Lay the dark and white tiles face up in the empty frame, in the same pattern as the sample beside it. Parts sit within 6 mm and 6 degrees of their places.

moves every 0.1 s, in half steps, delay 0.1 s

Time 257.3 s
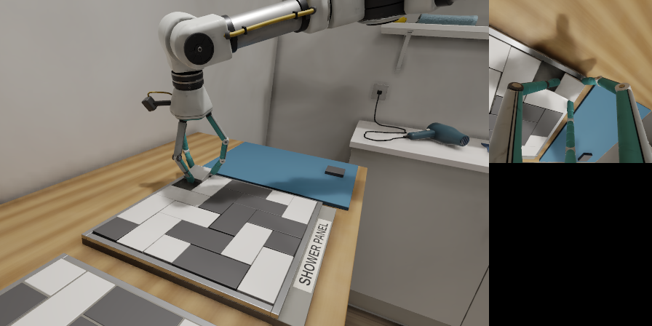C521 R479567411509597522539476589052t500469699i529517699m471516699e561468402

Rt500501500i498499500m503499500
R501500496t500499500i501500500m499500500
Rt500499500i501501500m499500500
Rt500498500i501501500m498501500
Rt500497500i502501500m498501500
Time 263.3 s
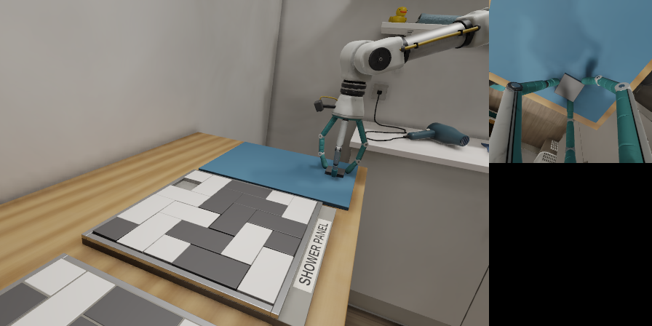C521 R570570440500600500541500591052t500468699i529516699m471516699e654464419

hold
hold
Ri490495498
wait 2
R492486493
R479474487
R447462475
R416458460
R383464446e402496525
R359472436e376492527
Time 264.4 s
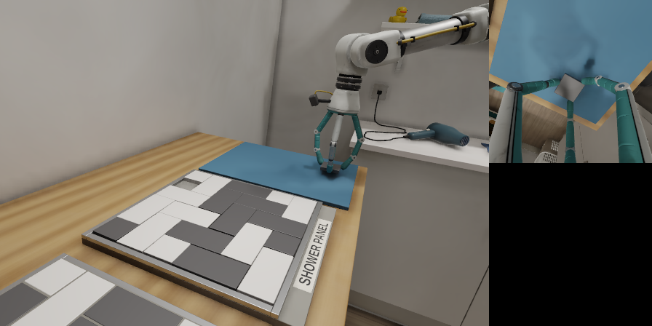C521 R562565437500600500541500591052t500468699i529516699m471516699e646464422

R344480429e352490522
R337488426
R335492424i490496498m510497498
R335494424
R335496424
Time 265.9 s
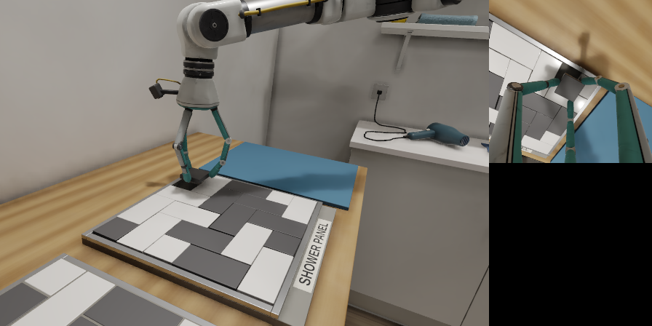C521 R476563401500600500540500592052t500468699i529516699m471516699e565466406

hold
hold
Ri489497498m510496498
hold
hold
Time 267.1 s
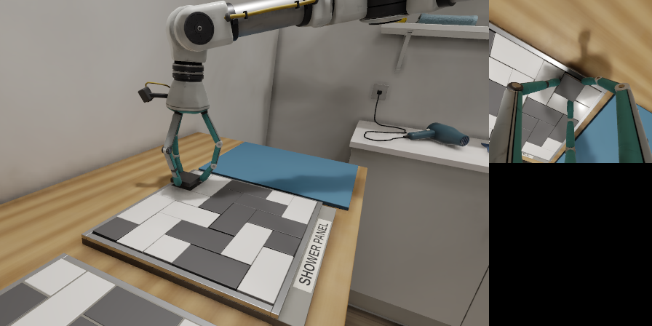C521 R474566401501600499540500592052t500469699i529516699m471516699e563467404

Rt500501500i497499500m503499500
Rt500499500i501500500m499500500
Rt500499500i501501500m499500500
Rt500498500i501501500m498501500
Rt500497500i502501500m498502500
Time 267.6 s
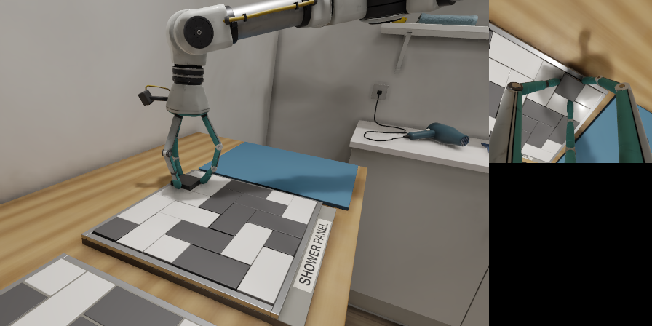C521 R474567400501600499540500592055t500467699i531517700m470517700e563467404

Rt500496500i502502500m497502500
hold
Rt500498500
hold
Rt500499501i501500500
hold
Rt500499500
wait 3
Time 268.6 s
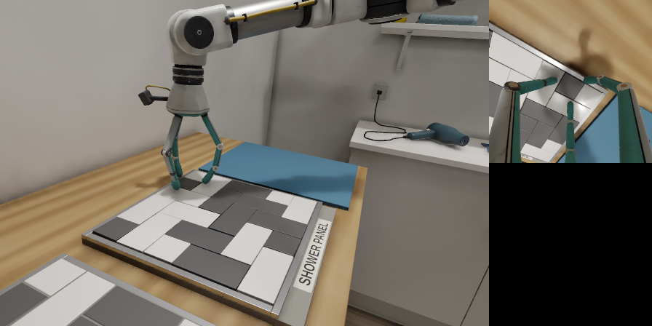C521 R474567400501600499540500592063t500462699i533519700m467519700e563467404

R507480490
R517458478t500497500i502502500m498502500
R537428455t500492500i507504500m493505500
R559404433t500487500i512507500m488507500
R579394412t500485500i513508500m486508500
R591392401500500500500e565444540
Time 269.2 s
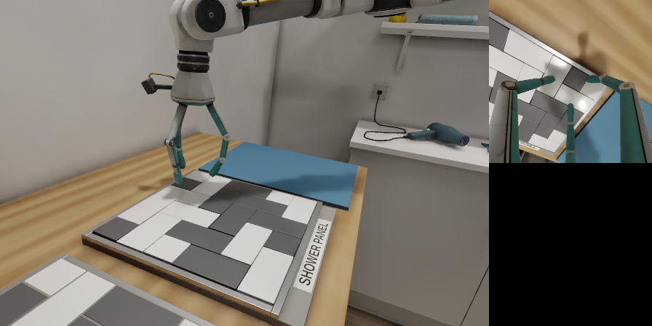C521 R480556394500600500540500592084t500451699i542524700m458524700e570461409

R588404404e553446530
R575420417500500500500
R556444438i501500500
R537464457
R520480477
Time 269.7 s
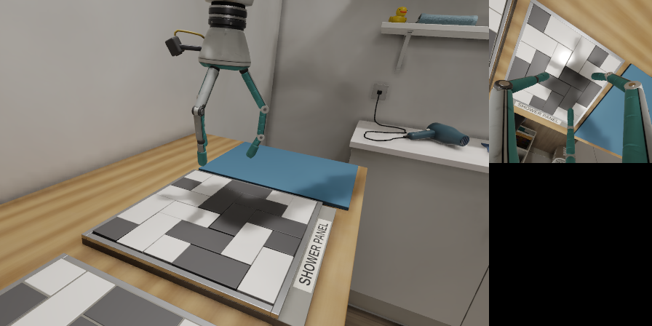C521 R494541378499600500540500592100t500444699i548528700m451528700e578453413

R510488489
hold
hold
hold
R501498496
hold
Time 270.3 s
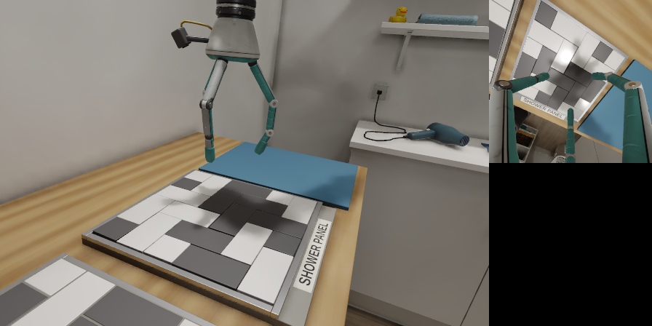C521 R496539376500600500540500592100t500444699i549528700m451528700e579452414

hold
hold
hold
hold
R501500498
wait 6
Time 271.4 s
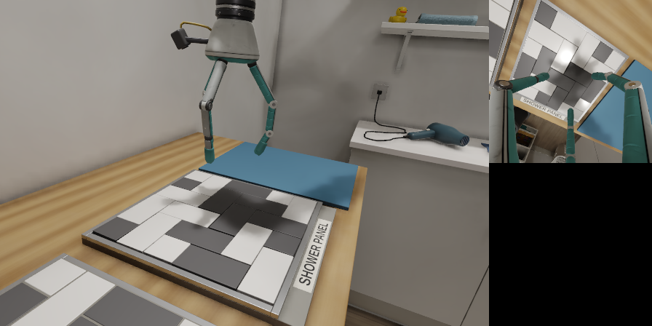C521 R495539377500600500540500592100t500444699i549528700m451528700e578452413

hold
R501496496
hold
hold
hold
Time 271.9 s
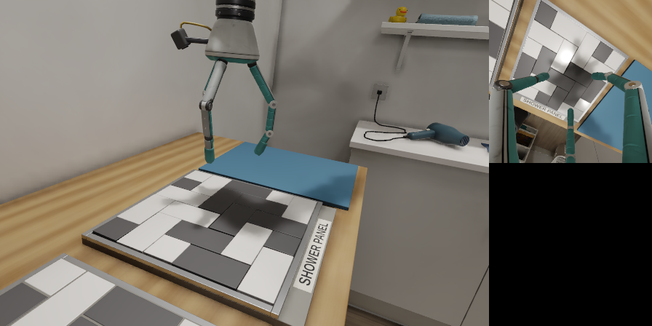C521 R495539377500600500540500592100t500444699i549528700m451528700e578452413

done
